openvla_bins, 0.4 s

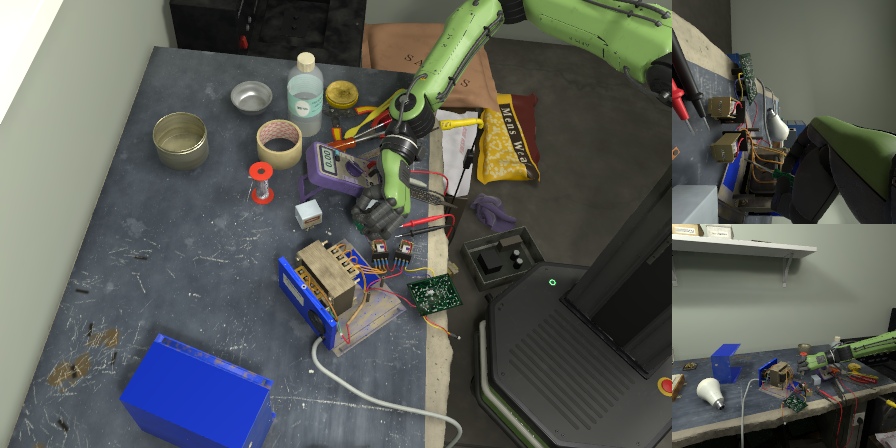R 37 11 1070, -73 66 17, 39 62 -68, 0, tips 18 34 106, 19 56 108, 6 44 66, -9 34 99. Camera 1737, 5 -55 -84

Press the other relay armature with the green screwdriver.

129 130 131 127 128 130 0 128 128 128 128 128 128 128 128 128 127 129 129
